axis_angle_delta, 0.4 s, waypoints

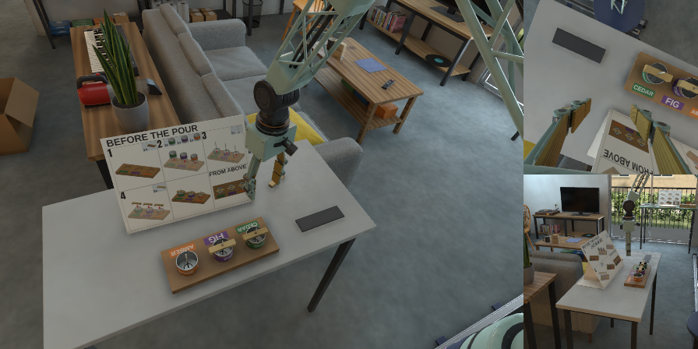R 741 235 112, -1 1 -100, -28 96 1, 98. Base. Camera 172 569 872, 59 -33 -73, -41 -91 8

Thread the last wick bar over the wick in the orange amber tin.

position: 7.5 -9.0 -2.9; rotation: -0.08 -0.10 0.99 7.8
